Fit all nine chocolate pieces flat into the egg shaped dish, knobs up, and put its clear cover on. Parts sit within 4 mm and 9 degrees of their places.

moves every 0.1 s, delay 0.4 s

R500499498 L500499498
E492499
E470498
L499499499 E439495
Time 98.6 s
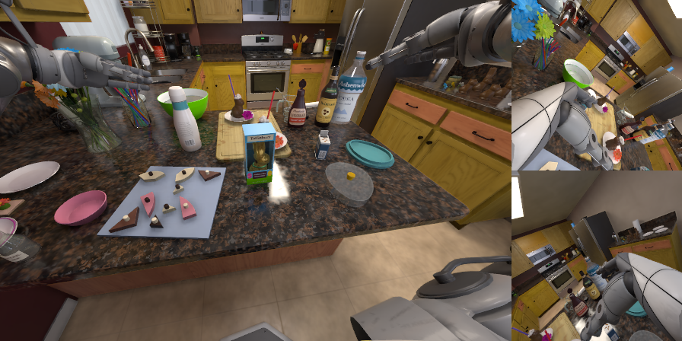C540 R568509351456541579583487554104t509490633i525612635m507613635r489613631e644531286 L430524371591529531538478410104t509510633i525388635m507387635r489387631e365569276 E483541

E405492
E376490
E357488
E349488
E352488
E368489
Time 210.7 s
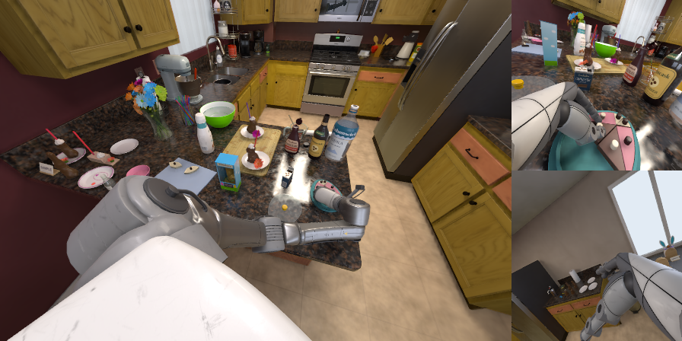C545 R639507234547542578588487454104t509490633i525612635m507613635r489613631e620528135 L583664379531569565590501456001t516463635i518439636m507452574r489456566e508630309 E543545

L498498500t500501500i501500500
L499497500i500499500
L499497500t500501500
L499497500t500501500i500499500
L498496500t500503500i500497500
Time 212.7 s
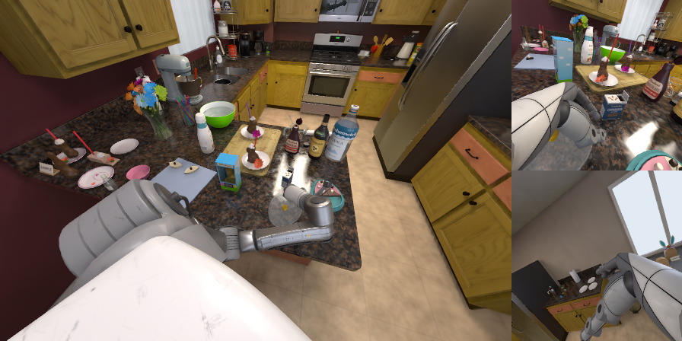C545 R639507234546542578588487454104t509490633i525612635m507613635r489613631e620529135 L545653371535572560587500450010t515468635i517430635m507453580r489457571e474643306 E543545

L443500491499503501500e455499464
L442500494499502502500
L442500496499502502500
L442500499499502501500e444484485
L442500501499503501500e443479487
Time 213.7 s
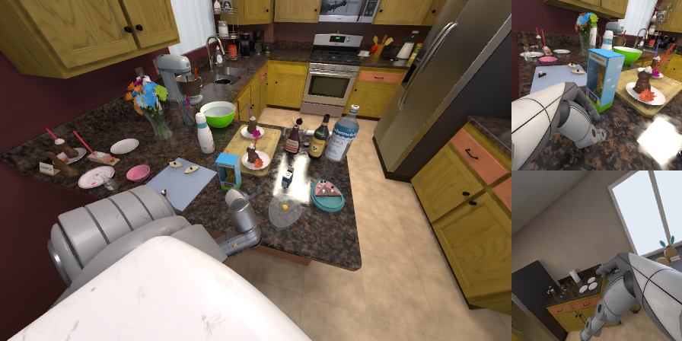C545 R640507234547542578588487454104t509490633i525612635m507613635r489613631e620529136 L487653364538577552581500441010t515468635i517430635m507453580r489457571e421640279 E543545

L447499521498503502500e462465499
L449499526498503502500e466466503
L450500529499502501500e471468507
L453500533499502501500e476470512
L455500535499502502500e480472516
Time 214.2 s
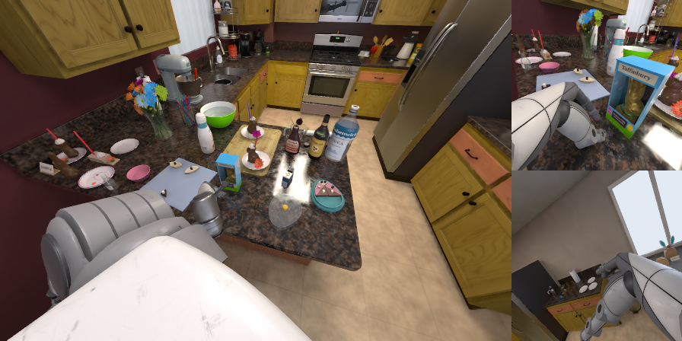C545 R640508234547542578588487454104t509490633i525612635m507613635r489613631e621529136 L458654372538579547578500437010t515468635i517430635m507453580r489457571e395623275 E543545

L456499537499502502500e484474519
L457500538499502502500e487476520
L458501539499502502500e490479521
L459502538e494483522
L462504536e497488521
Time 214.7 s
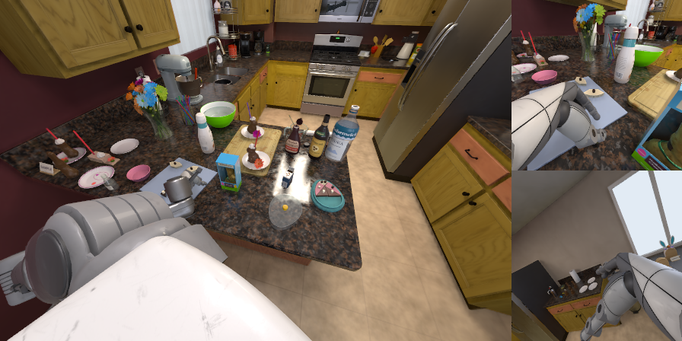C545 R640507234547542578588487454104t509490633i525612635m507613635r489613631e621529136 L434654388539582543574500433010t515468635i517430635m507453580r489457571e380606279 E543545

L466506533
L475508527
L484509519
L492509511
L497507507
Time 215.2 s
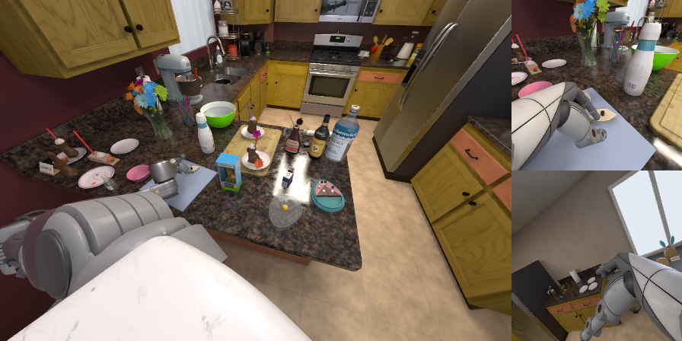C545 R640507234547542578588487454104t509490633i525612635m507613635r489613631e621529135 L413655408539583540572499431010t515468635i517430635m507453580r489457571e375595290 E543545

L499505503
L500502500500500500500
hold
L500499498
hold
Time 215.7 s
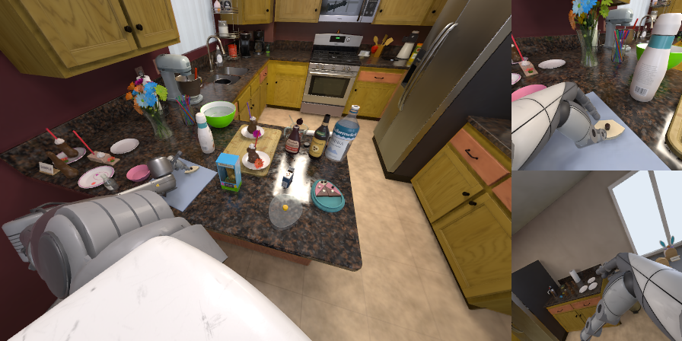C545 R640507234547542578588487454104t509490633i525612635m507613635r489613631e621529135 L407659416539583541573500431010t515468635i517430635m507453580r489457571e377596297 E543545

L500499499
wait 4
L501499498
hold
hold
hold
L503500505
L506502511
